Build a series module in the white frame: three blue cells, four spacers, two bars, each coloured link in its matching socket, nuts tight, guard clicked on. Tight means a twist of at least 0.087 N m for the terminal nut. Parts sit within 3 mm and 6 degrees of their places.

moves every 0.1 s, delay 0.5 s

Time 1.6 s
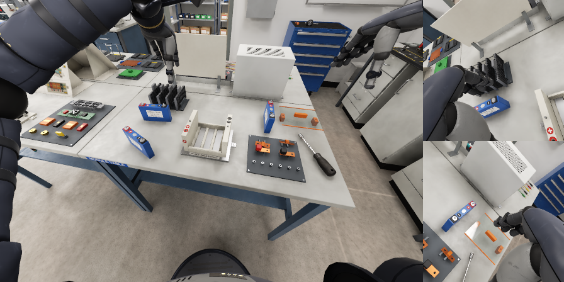C548 R582538341500600500495500600096t515488623i521606624m504606625r487607622l472604602e627537269 L468547364500600500505500400096t515512623i521394624m504394625r487393622l472396602e405531303

hold
R500498500 L500498500
R500493500e500493500 L500493500e500493500
R500486500e500486500 L500487500e500486500
R499481499e500481500 L500481499e500481500
R499477499e499479501 L499476499e500479500
R500475499e499478502 L499474500e501477500
R500476500e499478501 L500477500e501478500
R500479500e499479501 L501479500e500479500
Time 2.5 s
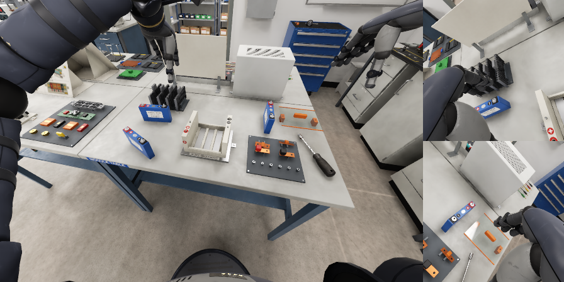C548 R582537341500600500495500600096t515488623i521606624m504606625r487607622l472604602e627538269 L468546364500600500505500400096t515512623i521394624m504394625r487393622l472396602e405532303

R500480500e500479500 L500480500e500480500
R500480500e500479500 L500480500e500480500
R500479500e500480500 L500480499e500480500
R500480500e500480500 L500480499e500480500
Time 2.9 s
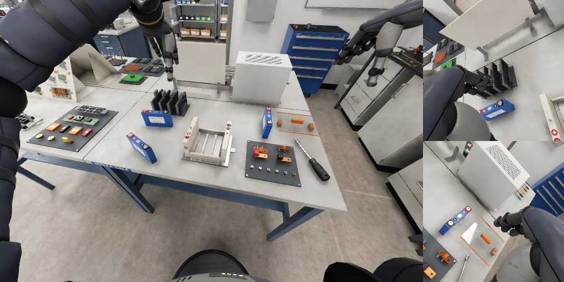C548 R582536341500600500495500600096t515488623i521606624m504606625r487607622l472604602e627538270 L468545365500600500505500400096t515512623i521394624m504394625r487393622l472396602e405531303

R500481500e500480499 L500481500e499481500
R500481500e500480500 L500481500e500480500
R500481499e500481500 L500481500e500480500
R500480499e500481500 L499480500e500480500
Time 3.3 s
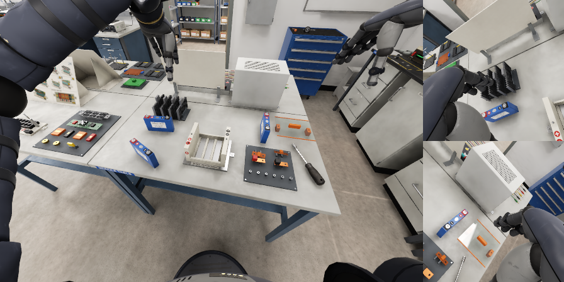C548 R582536341500600500495500600096t515488623i521606624m504606625r487607622l472604602e627537270 L468545365500600500505500400096t515512623i521394624m504394625r487393622l472396602e405531303

R500481500e500480500 L499481500e499481500
R499484500e501481498 L500484499e498483500
R499491500e502487497 L500491500e498489500
Re501496499
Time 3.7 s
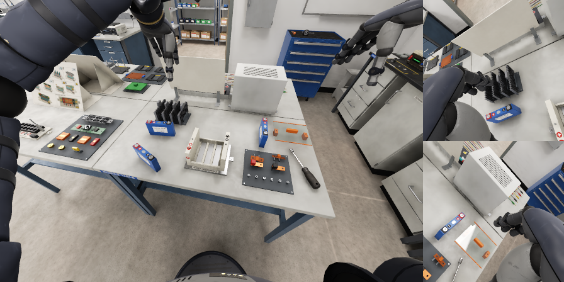C548 R582536341500600500495500600096t515488623i521606624m504606625r487607622l472604602e627537270 L468545364500600500505500400096t515512623i521394624m504394625r487393622l472396602e405531303

hold
hold
hold
hold
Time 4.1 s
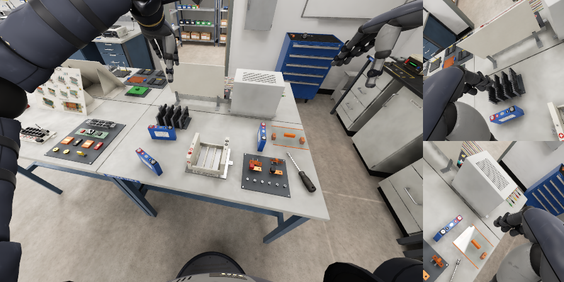C548 R581537341500600500495500600096t515488623i521606624m504606625r487607622l472604602e627537269 L468546364500600500505500400096t515512623i521394624m504394625r487393622l472396602e405531303

R500499499
L501500499500500499500
L502501499499500497500
L504502499498499495500
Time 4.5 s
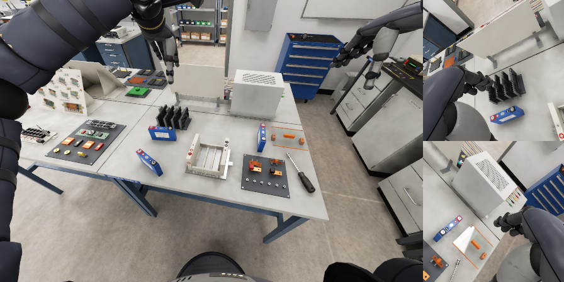C548 R581538341500600500495500600096t515488623i521606624m504606625r487607622l472604602e627537269 L468547365500600500505500400096t515512623i521394624m504394625r487393622l472396602e404531303

L506503498497499493500
L508505497495499491500e498502499
L510505496494499489500e496502498
L512504495494498486500e497505500
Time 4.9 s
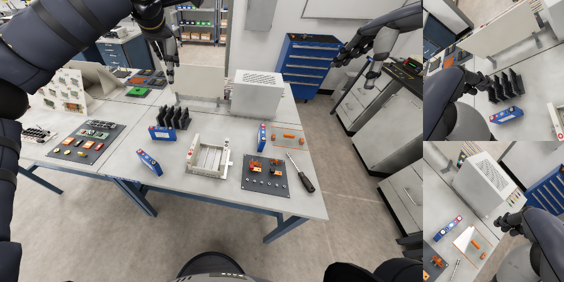C548 R582538341500600500495500600096t515488623i521606624m504606625r487607622l472604602e627537269 L468547364501600500505499400096t515512623i521394624m504394625r487393622l472396602e404531304

L514504494492497484500e495507499
L515503493490496482500e495507499
L516501492489496480500e496508500
L517499492488495478500e494510499
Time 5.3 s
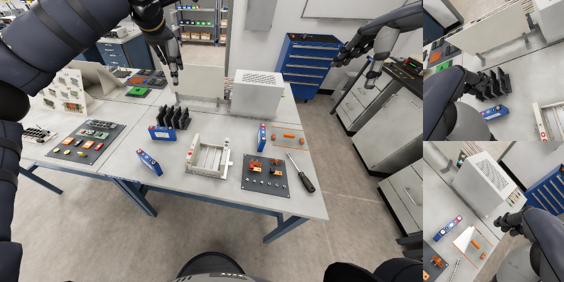C548 R582538341500600500495500600096t515488623i521606624m504606625r487607622l472604602e627537269 L472548363513599494506493400096t515512623i521394624m504394625r487393622l472396602e404532303

L518496492485494476500e495509499
L518492491483493475500e495509499
L518488491481492474500e494509498
L517484492479491473500e494510498
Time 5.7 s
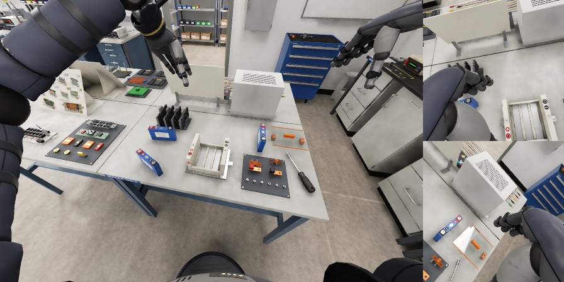C548 R582538341500600500495500600096t515488623i521606624m504606625r487607622l472604602e627537269 L479550360538591482507478403096t515512623i521394624m504394625r487393622l472396602e402535303

L516481493476490472500e494511498
L515477494473490472500e496510499
L513474496471490472500e494509497
L510471500468490472500e496507498
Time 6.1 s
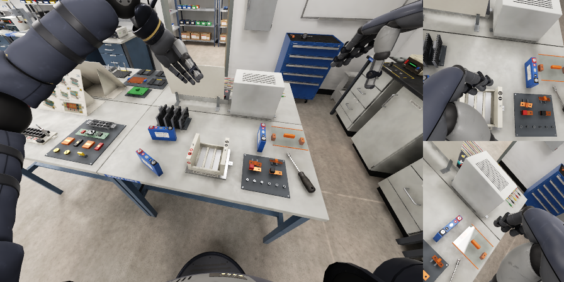C548 R582538341500600500495500600096t515488623i521606624m504606625r487607622l472604602e627537269 L489546356569565469504454412096t515512623i521394624m504394625r487393622l472396602e400539303

L508471503465490473500e497507499
L506471506462491473500e499507500
L505471508459492474500e498503499
L503475513456493475500e500505500
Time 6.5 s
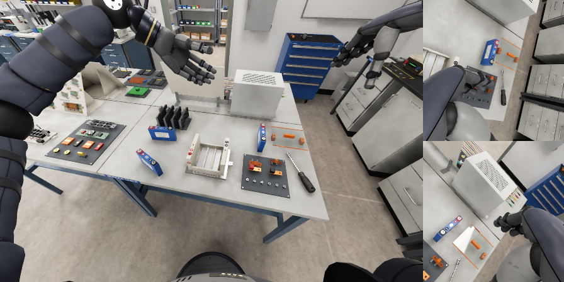C548 R582538341500600500495500600096t515488623i521606624m504606625r487607622l472604602e627537269 L497535353592517466490424435096t515512623i521394624m504394625r487393622l472396602e397543302

L501477517454494476500e501501501
L499484521451495476500e502502501
Re500500500 L498487525450496476500e502501500
L496495529448497477500e503503502
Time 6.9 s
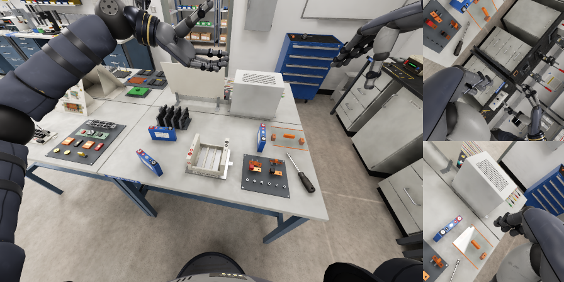C548 R582538341500600500495500600096t515488623i521606624m504606625r487607622l472604602e627537269 L500520355592463486461410480096t515512623i521394624m504394625r487393622l472396602e396546301

L495500531446498477500e503499502
L494510532444499477500e502500501
L493515533443499476500e502498501
L493522533442498476500e503499502
